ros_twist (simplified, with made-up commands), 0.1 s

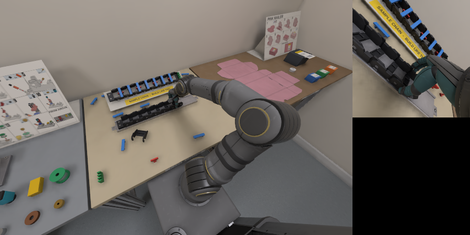R 457 -93 880, 0 0 -100, 100 0 0, 51, tips 13 6 104, 18 70 105, 3 70 105. Base. Head -27 52. Camera 6 124 1375, 55 -29 -78, -46 -89 0

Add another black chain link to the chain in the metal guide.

twist: {linear: {x: -0.003, y: 0.002, z: 0.003}, angular: {x: 0.00, y: 0.00, z: 0.00}}
gripper: {position: 0.036}
thumb: {thumb_x: 0.000, thumb_y: 0.000, thumb_z: 0.000}
index: {index_x: 0.000, index_y: 0.000, index_z: 0.000}
middle: {middle_x: 0.000, middle_y: 0.000, middle_z: 0.000}
cmd_vel: {linear: {x: 0.000, y: 0.000}, angular: {z: 0.00}}
head: {pan: 0.00, tilt: 0.00}
